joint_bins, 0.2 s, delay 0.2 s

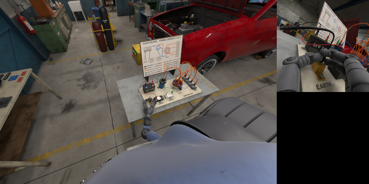R joints -18 18 -28 100 67 8 81, 575 -387 883, 83 -55 13, -55 -73 41, 0, tips 0 -12 159, 15 1 158, -15 14 162. Torso joints 913. Base. Camera 119 -37 1722, 56 -26 -79, -43 -90 0

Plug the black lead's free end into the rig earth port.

128 128 128 128 128 128 128 41 128 122 127 128 143 129 128 132 127 128 128 128 128
